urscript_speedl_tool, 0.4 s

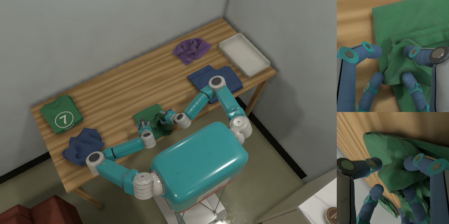R -29 1501 775, -52 69 51, -53 21 -82, 40, tips 0 -27 123, 27 0 123, 0 27 123, -27 0 123. L -155 1502 696, -22 69 69, 52 -51 68, 40, tips 0 27 123, 27 0 123, 0 -27 123, -27 0 123. Base. Camera 2351, 0 88 47, 100 0 0

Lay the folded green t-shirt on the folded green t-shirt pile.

speedl(in_tool([-0.005, 0.000, -0.016, -0.03, 0.06, 0.03]), a=5) # right
rq_move(163) # right
set_thumb([0.000, -0.007, 0.000]) # right
set_index([0.006, 0.000, 0.000]) # right
set_middle([0.000, 0.006, 0.000]) # right
set_ring([-0.006, 0.000, 0.000]) # right
speedl(in_tool([0.003, 0.004, -0.016, 0.03, -0.07, 0.02]), a=5) # left
rq_move(163) # left
set_thumb([0.000, 0.007, -0.001]) # left
set_index([0.007, 0.000, 0.000]) # left
set_middle([0.000, -0.009, 0.000]) # left
set_ring([-0.008, 0.000, 0.000]) # left
set_base([0.000, 0.000, 0.000])
